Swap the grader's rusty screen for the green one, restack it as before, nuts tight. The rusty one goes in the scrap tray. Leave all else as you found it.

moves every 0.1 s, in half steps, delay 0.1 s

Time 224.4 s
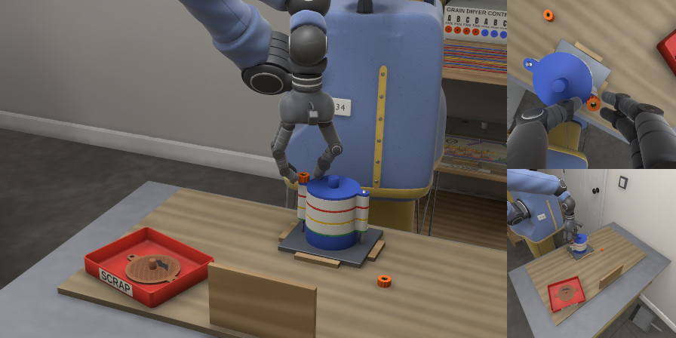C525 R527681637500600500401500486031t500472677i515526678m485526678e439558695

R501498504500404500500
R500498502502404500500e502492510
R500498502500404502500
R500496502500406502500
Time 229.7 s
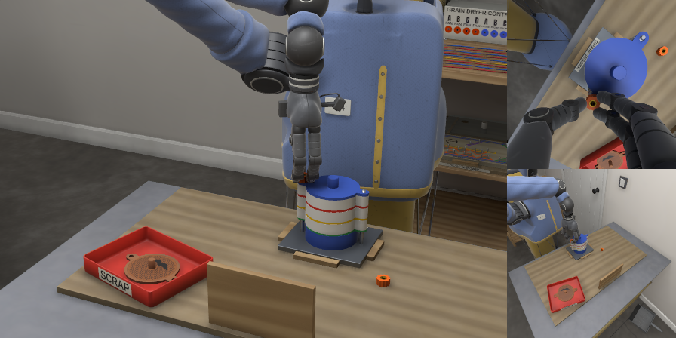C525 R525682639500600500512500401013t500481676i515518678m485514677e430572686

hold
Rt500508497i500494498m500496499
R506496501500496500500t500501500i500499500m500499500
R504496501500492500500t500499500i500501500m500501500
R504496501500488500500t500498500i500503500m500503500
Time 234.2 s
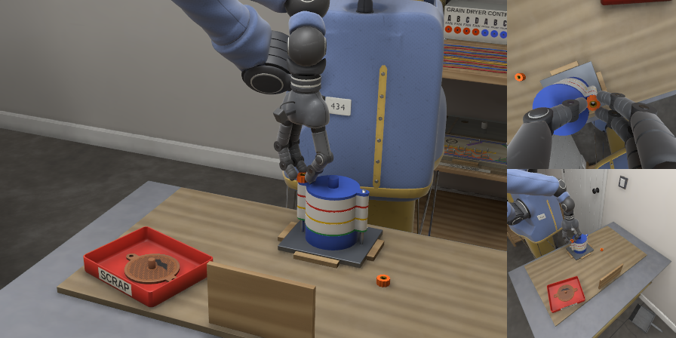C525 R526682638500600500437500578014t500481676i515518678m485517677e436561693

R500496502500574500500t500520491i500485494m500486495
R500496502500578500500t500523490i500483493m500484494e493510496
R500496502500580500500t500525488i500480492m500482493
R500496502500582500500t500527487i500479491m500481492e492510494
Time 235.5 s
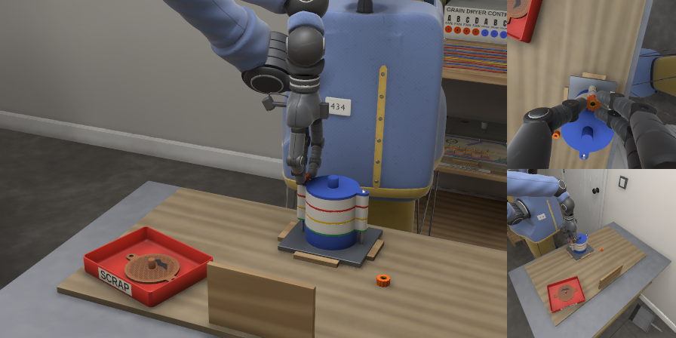C525 R526682637500600500537500593013t500482676i515517677m485516677e433565691

R501496504500582500500e493512496
R501496504500594500500
R501496506500590500500e491512496
R501496504500556500500
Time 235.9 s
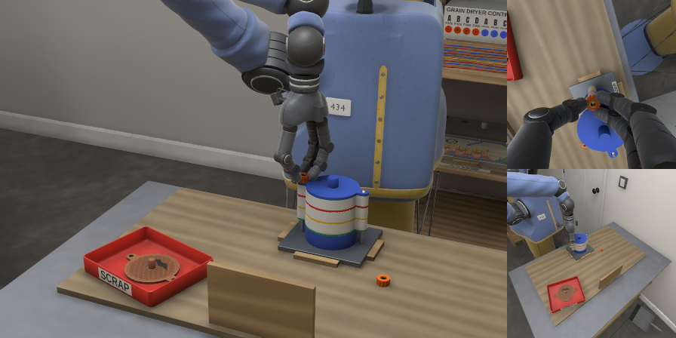C525 R525682638500600500585500552013t500482676i515517677m485516677e432567690

R503496503500522500500
hold
hold
R503496503500514500500
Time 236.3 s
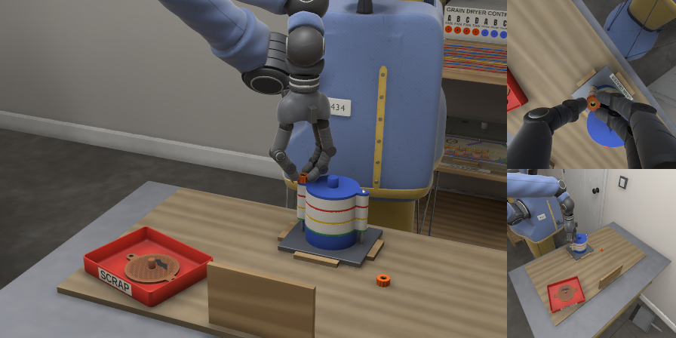C525 R525682638500600500593500536013t500482676i515517677m485516677e432567690

R503496503500534500500
R503496505500562498500e491508498
R503496505500584498500
R503496505500594500500e490512494
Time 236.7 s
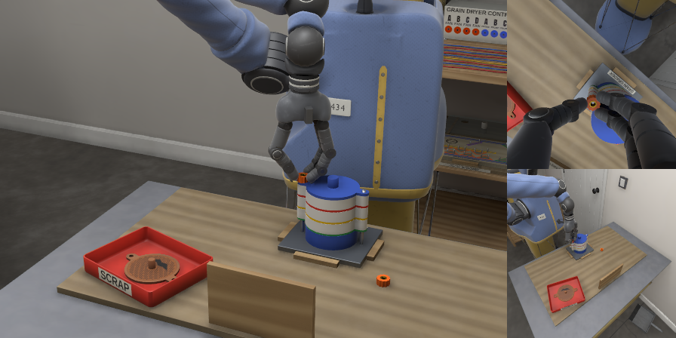C525 R525682638500600500600500503013t500482676i515517677m485516677e431569689

R503496503500590500500
R505496503500558500500
hold
hold
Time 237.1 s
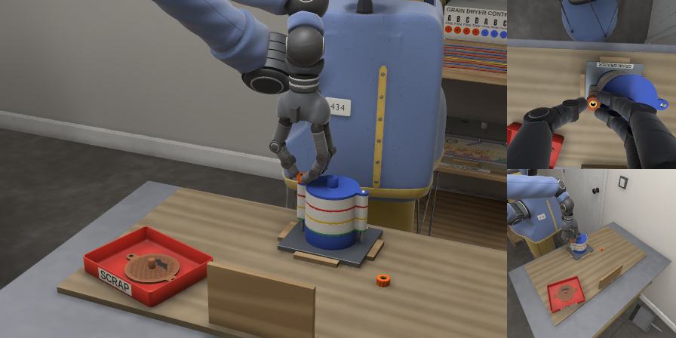C525 R525682638499600500589501454012t500482676i515517677m485516677e431570688

hold
R504496501500516498500e495500505
R504496501500534498500
R505496503498552500500
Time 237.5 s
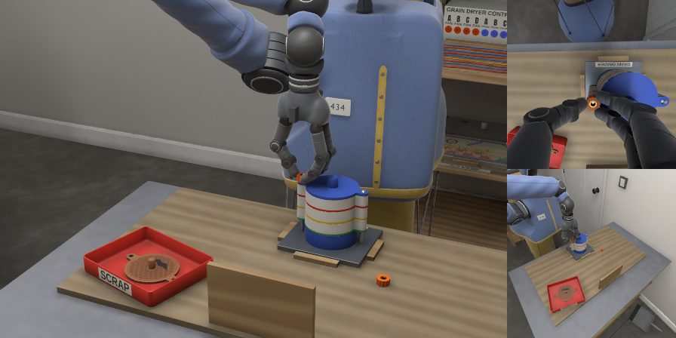C525 R525682639500600500584500445012t500482676i515517677m485516677e430570688

R505496503498568500500
R506496501500572500500e493508496
R506496501500574498500
R506496501500576498500e493510498
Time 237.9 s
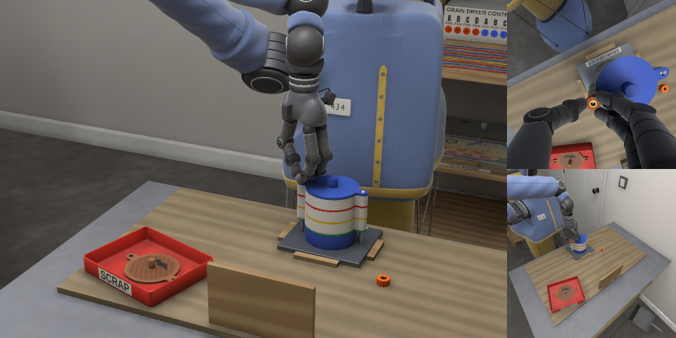C525 R526682639500600500549501413012t500482676i515515677m485517677e430571687

R504496499500572498500t500526487i500485493m500479491
R501496498498546500500
R500498498498518500500i500488494m500476489
hold
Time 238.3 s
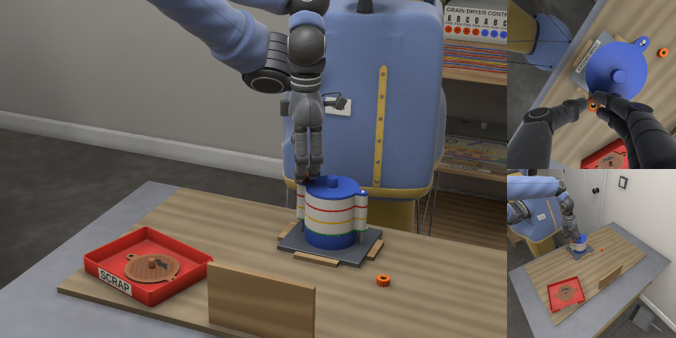C525 R526681639499600500511500401010t500483675i515511676m485519678e430572686

hold
R500496498500494500500t500513495i500495498m500487496
R500496500500486500500t500499500i500499500m500499500
R500498500498486500500t500498500i500501500m500501500
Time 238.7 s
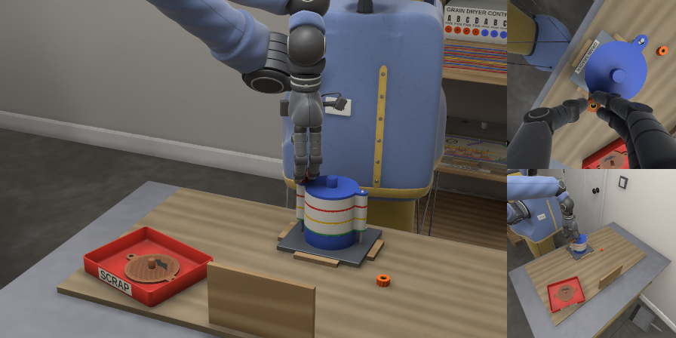C525 R526681639500600501513501401010t500483675i515511676m485520678e430572686

R500498500498490500500t500497500i500502500m500502500
R500498500500494500500t500497500i500504500m500503500
Rt500493500i500512500m500506500
Rt500493501i500515501m500506500
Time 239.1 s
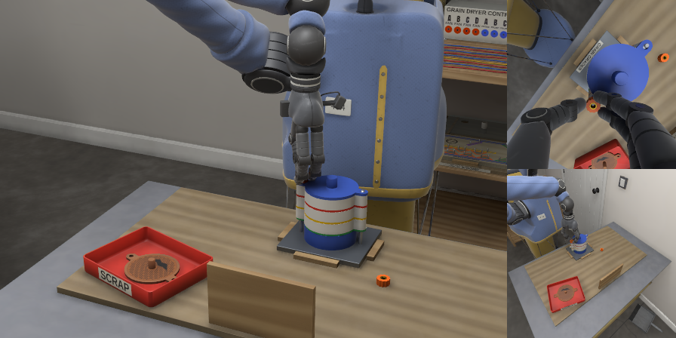C525 R526682639500600501521501402017t500479675i515512677m485523678e430573686

Rt500496501i500517501m500502500
R502494501t500498501i500509501
R503484503i500502501
R504472501500498500500i500498500e499488515
